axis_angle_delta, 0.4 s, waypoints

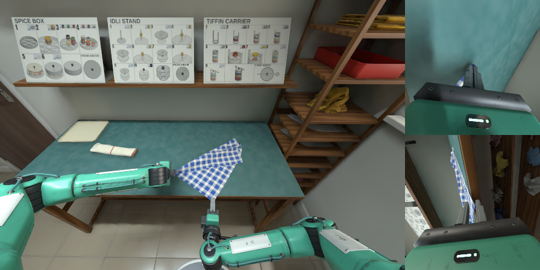R 425 -47 784, 97 -8 -24, -24 1 -97, 16. L 576 176 810, 62 0 -79, 79 0 62, 2. Base. Head 0 42. Camera 138 1 1469, 74 0 -67, 0 -100 0

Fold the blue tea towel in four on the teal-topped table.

right position: 0.5 -0.1 0.1; rotation: 0.05 0.07 -1.00 8.3; gripper: 1.9
left position: 0.0 0.0 0.0; gripper: 0.0
base: 0.0 0.0 0.0
